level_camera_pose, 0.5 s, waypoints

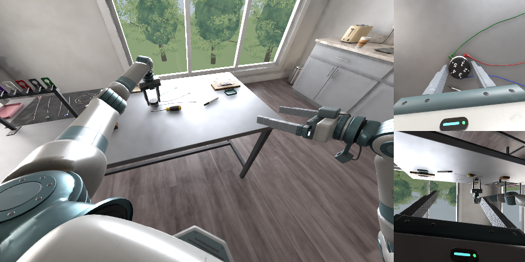R 268 295 363, -55 36 75, -83 -12 -55, 128. L -302 519 783, -6 99 8, 83 1 56, 67. Camera 1396, 0 72 69, 100 0 0
R567574341445536575417488445128 L425630446494599508583501556067

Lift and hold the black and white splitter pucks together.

L425633446494599508583501556067
